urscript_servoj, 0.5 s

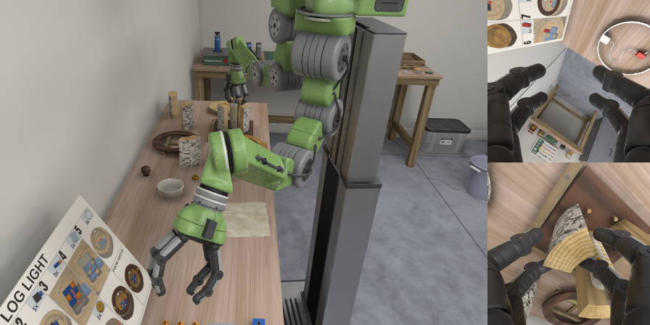R joints 73 -2 68 37 134 129 -62, 224 -645 136, 1 0 -100, -54 84 -1, 53, tips 19 -35 144, 18 34 145, -18 18 145, -18 -24 143. L joints 52 -12 61 77 146 108 108, 407 618 253, 36 47 -81, -87 -14 -47, 51, tips 18 33 147, 18 -33 147, -18 -33 147, -18 33 147. Torso joints 822. Base. Camera 348 1127 779, -9 -87 -48, -100 8 3
servoj([1.2669, -0.0381, 1.1875, 0.6511, 2.3463, 2.2519, -1.0768]) # right
rq_move(148) # right
set_thumb([0.019, -0.035, 0.144]) # right
set_index([0.018, 0.034, 0.145]) # right
set_middle([-0.018, 0.018, 0.145]) # right
set_ring([-0.018, -0.024, 0.143]) # right
servoj([0.9155, -0.2105, 1.0590, 1.3363, 2.5418, 1.8878, 1.8920]) # left
rq_move(153) # left
set_thumb([0.018, 0.033, 0.147]) # left
set_index([0.018, -0.033, 0.147]) # left
set_middle([-0.018, -0.033, 0.147]) # left
set_ring([-0.018, 0.033, 0.147]) # left
set_torso([0.822])
set_base([0.000, 0.000, 0.0000])

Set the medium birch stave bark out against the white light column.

servoj([1.2651, -0.0480, 1.1884, 0.6582, 2.3475, 2.2492, -1.0718]) # right
rq_move(176) # right
set_thumb([0.019, -0.027, 0.145]) # right
set_index([0.018, 0.028, 0.145]) # right
set_middle([-0.018, 0.013, 0.142]) # right
set_ring([-0.018, -0.013, 0.144]) # right
servoj([0.9150, -0.2094, 1.0586, 1.3352, 2.5415, 1.8876, 1.8924]) # left
rq_move(152) # left
set_base([0.000, 0.000, 0.0001])
